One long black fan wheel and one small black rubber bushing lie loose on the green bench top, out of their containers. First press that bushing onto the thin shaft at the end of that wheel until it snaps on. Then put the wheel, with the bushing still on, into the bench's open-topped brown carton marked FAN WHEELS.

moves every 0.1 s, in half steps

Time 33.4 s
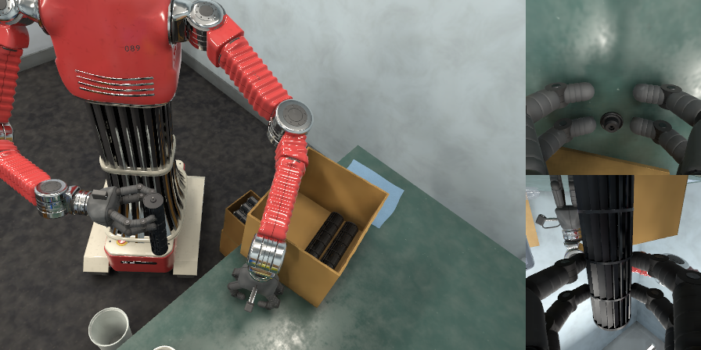C550 R463702375600500496504500600037t518469646i518523646m482523646r482470646e341710430 L530740343500600500405500530033t518524630i518475631m482476630r482524631e541662422

hold
Lt500497500i500503500m500503500r500497500
Lt500495500i500506500m500505500r500495500
Li500505500r500495500
Lt500497500i500505500m500505500r500495500
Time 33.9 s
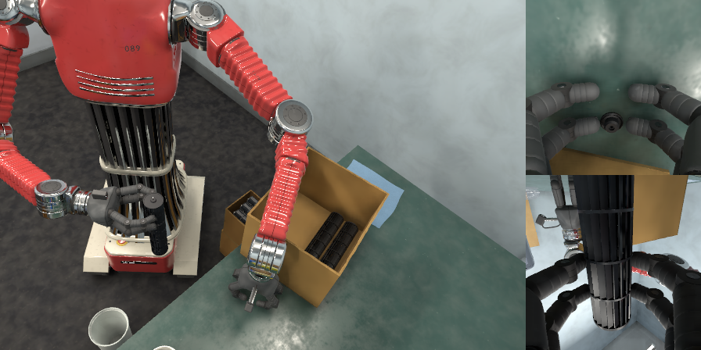C550 R463702375600500496504500600037t518469646i518523646m482523646r482470646e341710430 L530740343500600500405500530024t518520630i518480631m482480630r482520631e541662422

Lt500498500i500505500m500505500r500495500
Lt500498500i500505500m500505500r500495500
Lt500497500i500503500r500497500
Lt500496500m500500499r500500499
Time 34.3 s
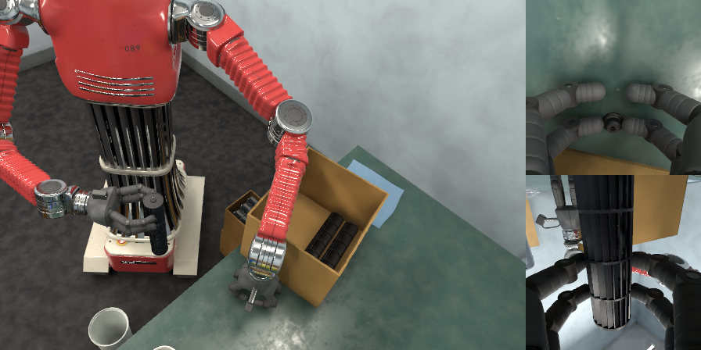C550 R463702375600500496504500600037t518469646i518523646m482523646r482470646e341710430 L530740343500600500405500530016t518517631i518485631m482483631r482517631e541662422

L501498502t500500499i500502499m500503498r500496498
Lt500500498i500504497m500506497r500494497
L499496498
L495494494i500503499
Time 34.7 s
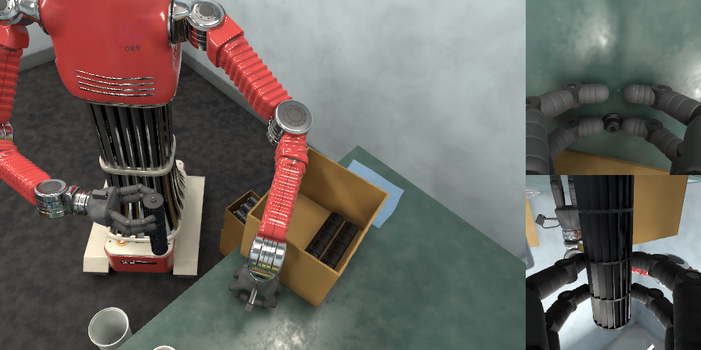C550 R463702375600500496504500600037t518469646i518523646m482523646r482470646e341710430 L530740342500600500405500530012t518516629i518488628m482483630r482516630e540662422

L489492486
L481494476
L478496472
L483500478
